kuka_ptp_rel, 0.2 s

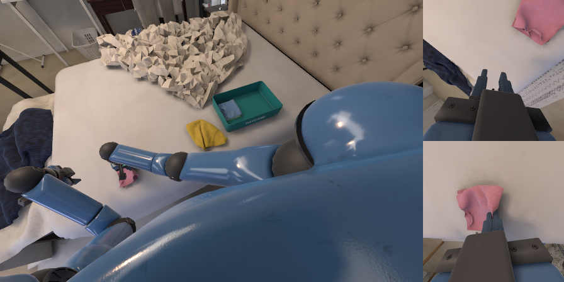R joints -48 46 40 1 -78 42, 502 255 61, 8 11 -99, 9 -99 -10, 3. L joints 30 14 114 2 -106 -99, 499 448 181, 34 15 -93, -88 -31 -37, 28. Torso joints 585. Base. Camera 88 -29 809, 42 -22 -88, -45 -89 0

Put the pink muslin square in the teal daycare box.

R: PTP_REL {A1 0.01, A2 -0.07, A3 0.24, A4 0.00, A5 -0.16, A6 0.00}
R: GRIP(0.0)
L: PTP_REL {A1 0.00, A2 -0.02, A3 0.05, A4 0.00, A5 -0.02, A6 0.00}
